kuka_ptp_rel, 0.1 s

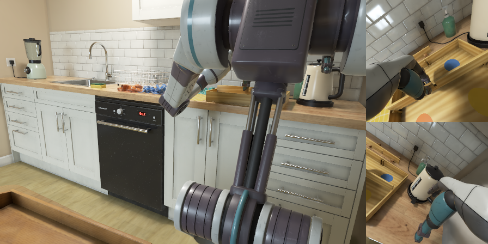R joints 90 37 -40 123 47 -111 55, 681 -131 1104, 0 0 -100, 100 0 0, 119, tips 21 -14 152, 30 130 154, 6 130 155. L joints 68 35 -20 112 36 -99 31, 758 248 988, 0 -5 -100, -100 0 0, 2, tips 22 -46 153, 30 -68 154, 7 -69 154. Torso joints 422. Base. Camera -601 -84 1128, 85 46 -25, 48 -88 3

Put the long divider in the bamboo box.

L: PTP_REL {A1 -0.10, A2 0.01, A3 -0.01, A4 -0.01, A5 -0.05, A6 0.10, A7 -0.01}
L: GRIP(0.0)
